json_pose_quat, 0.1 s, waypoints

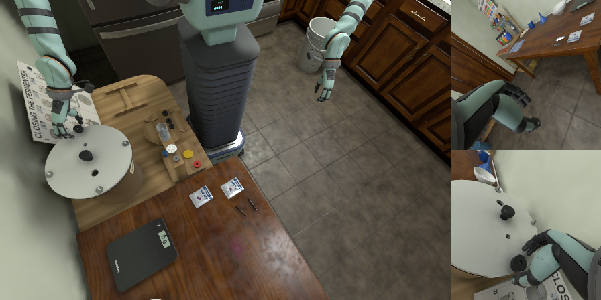R 272 -638 241, 4 2 -100, 74 -67 1, 44, tips 7 10 104, 17 66 105, 3 67 105. L 410 288 223, 0 0 -100, -97 26 0, 32, tips 13 -17 104, 17 -61 105, 3 -62 105. Base. Camera 789 -345 868, -38 23 -90, 38 92 7
{"right": {"position": [0.272, -0.638, 0.241], "rotation": [0.004, -0.915, -0.403, -0.022], "gripper": 0.044, "thumb": [0.007, 0.010, 0.104], "index": [0.017, 0.066, 0.105], "middle": [0.003, 0.067, 0.105]}, "left": {"position": [0.410, 0.288, 0.223], "rotation": [0.001, 0.608, -0.794, -0.001], "gripper": 0.032, "thumb": [0.013, -0.017, 0.104], "index": [0.017, -0.061, 0.105], "middle": [0.003, -0.062, 0.105]}, "base": [0.000, 0.000, 0.000]}

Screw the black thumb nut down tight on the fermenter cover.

{"right": {"position": [0.268, -0.633, 0.241], "rotation": [0.005, -0.915, -0.403, -0.018], "gripper": 0.043, "thumb": [0.013, 0.012, 0.104], "index": [0.018, 0.067, 0.105]}, "left": {"position": [0.410, 0.289, 0.223], "gripper": 0.033, "thumb": [0.013, -0.016, 0.104]}, "base": [-0.001, 0.001, 0.000]}
